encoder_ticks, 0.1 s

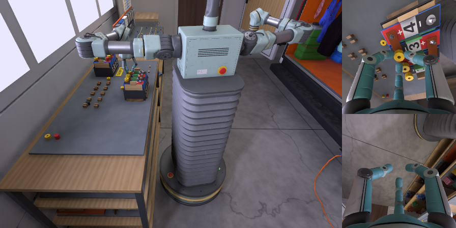R joints 120 85 -108 125 -123 121 108, 328 -421 232, 0 0 -100, 33 94 0, 34, tips 0 -25 146, 22 12 147, -22 12 147. L joints 37 92 -38 132 -123 108 -85, 295 425 171, 0 0 -100, -2 -100 0, 26, tips 0 21 146, 18 -11 147, -18 -10 147. Torso joints 380. Base. Camera -864 331 729, 76 -13 -64, -16 -99 1
3410,3012,819,3474,652,3426,3282,34,0,-25,146,22,12,147,-22,12,147,2473,3096,1620,3548,643,3274,1081,26,0,21,146,18,-11,147,-18,-10,147,380,0,0,2048

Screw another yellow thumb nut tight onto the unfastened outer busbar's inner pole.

3410,3012,819,3474,652,3426,3282,35,0,-25,146,22,13,147,-22,13,147,2478,3093,1617,3547,643,3278,1540,26,0,21,146,19,-11,147,-18,-10,146,380,0,0,2048
